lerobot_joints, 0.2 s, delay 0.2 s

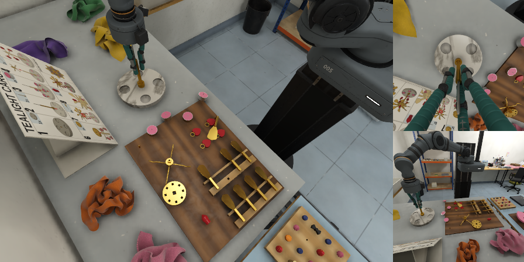R joints 38 17 70 56 -17 64 -139, 471 -495 124, 0 0 -100, -92 38 0, 19. Torso joints 862. Base. Camera 703 23 700, -35 -29 -89, -75 66 8
{"j1.pos": 37.8, "j2.pos": 16.6, "j3.pos": 69.7, "j4.pos": 55.8, "j5.pos": -17.0, "j6.pos": 64.0, "j7.pos": -139.4, "grip.pos": 15, "t1.pos": 861.8, "forward.pos": 0.0, "left.pos": 0.0, "turn_left.pos": 0.0}

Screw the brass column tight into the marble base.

{"j1.pos": 36.1, "j2.pos": 18.9, "j3.pos": 70.0, "j4.pos": 55.1, "j5.pos": -17.1, "j6.pos": 64.4, "j7.pos": -125.2, "grip.pos": 0, "t1.pos": 861.9, "forward.pos": 0.0, "left.pos": 0.0, "turn_left.pos": 0.0}
